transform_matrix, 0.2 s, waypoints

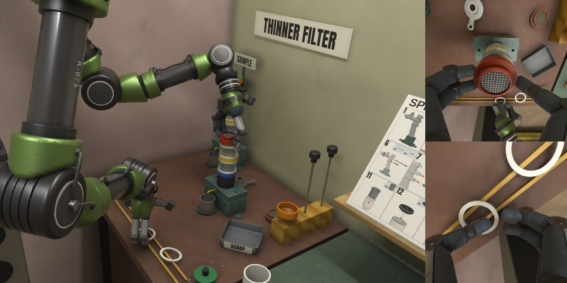R 225 -75 16, -4 -4 -100, -57 -82 6, 14, tips 0 -16 129, 12 15 130, -12 15 130. L 523 -29 226, 0 0 -100, -8 -100 0, 50, tips 0 34 132, 12 -34 134, -12 -33 133. Base. Camera -112 -847 695, 52 74 -42, 83 -56 5
right matrix: 0.818 -0.574 -0.037 0.225 -0.575 -0.817 -0.042 -0.075 -0.006 0.056 -0.998 0.016; gripper: 0.014; thumb: 0.000 -0.016 0.129; index: 0.012 0.015 0.130; middle: -0.012 0.015 0.130
left matrix: 0.996 -0.084 -0.002 0.523 -0.084 -0.996 -0.003 -0.029 -0.001 0.003 -1.000 0.226; gripper: 0.050; thumb: 0.000 0.034 0.132; index: 0.012 -0.034 0.134; middle: -0.012 -0.033 0.133
base: 0.000 0.000 0.000

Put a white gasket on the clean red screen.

right matrix: 0.818 -0.573 -0.038 0.225 -0.574 -0.817 -0.046 -0.075 -0.004 0.059 -0.998 0.008; gripper: 0.013; index: 0.012 0.014 0.130
left matrix: 0.996 -0.084 0.000 0.523 -0.084 -0.996 -0.003 -0.030 0.000 0.003 -1.000 0.221; gripper: 0.035; thumb: 0.000 0.027 0.131; index: 0.012 -0.028 0.132; middle: -0.012 -0.029 0.132
